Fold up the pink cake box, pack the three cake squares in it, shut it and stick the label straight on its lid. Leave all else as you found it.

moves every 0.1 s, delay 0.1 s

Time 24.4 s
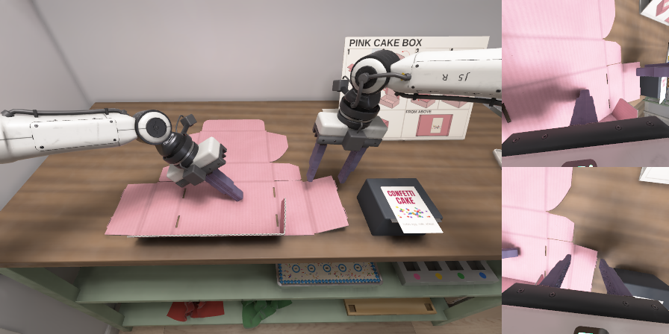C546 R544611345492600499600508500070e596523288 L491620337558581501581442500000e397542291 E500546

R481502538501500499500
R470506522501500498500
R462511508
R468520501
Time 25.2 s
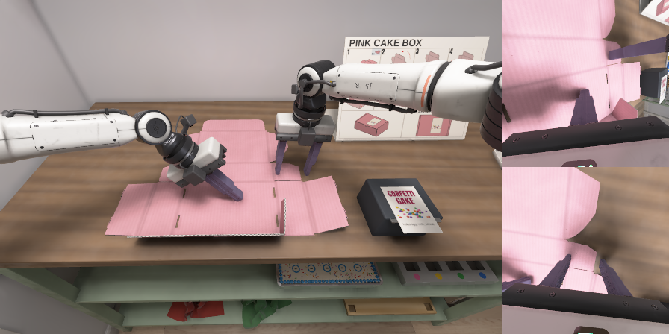C546 R527620358494600500600506500070e572533299 L491620337558581501581442500000e397542291 E500546

hold
R499503500
R496505500
R494504500
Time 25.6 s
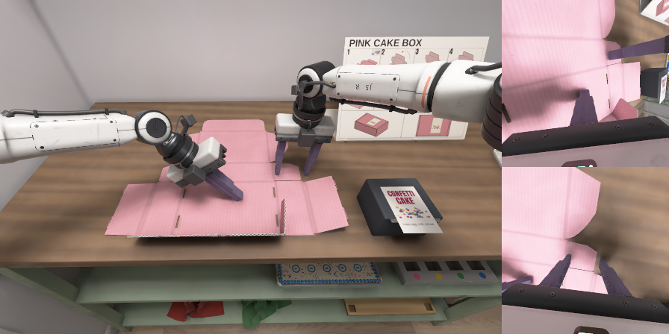C546 R526621358494600500600506500070e572533299 L491620337558581501581442500000e397542291 E500546

R492501501
R492501500
R494501500
R495498500500500503500
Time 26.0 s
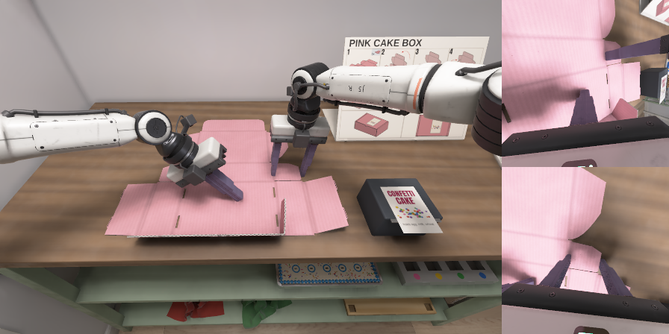C546 R524621358494600500600506500070e570533299 L491620337558581501581442500000e397542291 E500546

R495495500500500506500
R495488500500500511500
R493482500499500515500
R489477500499499517500
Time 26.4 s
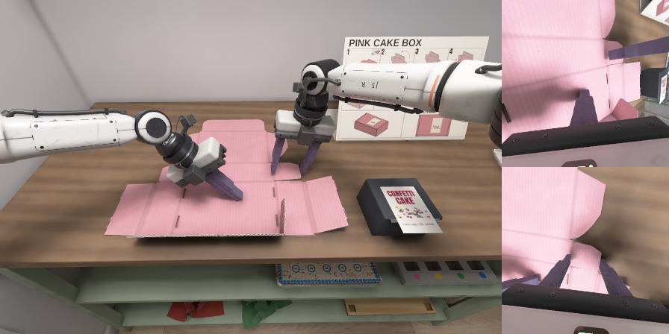C546 R524619358487599500599513500071e574533298 L491620337558581501581442500000e397542291 E500546

R485475500500499518494e521497494
R479475500500500516500e514496495
R474479499499500512483e503499499
R468487499
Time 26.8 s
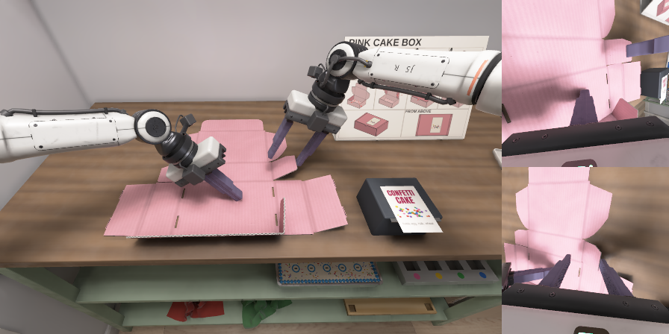C546 R520608358466594501594534500071e582531296 L491620337558581501581442500000e397541291 E500546

R464498498499499504489
R463510498500500501500
R468522499499500498491
R476532499499500495500
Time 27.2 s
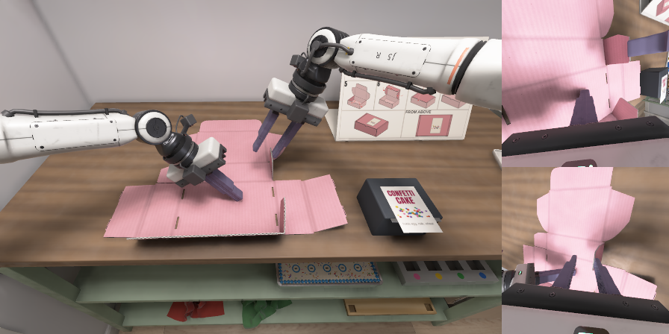C546 R505602358462592501592538500034e577529298 L491620337558581502581442500000e397542291 E500546

R479527501500500495500
R484522501501500494500
R488521501501500494500
R493518501501500496500
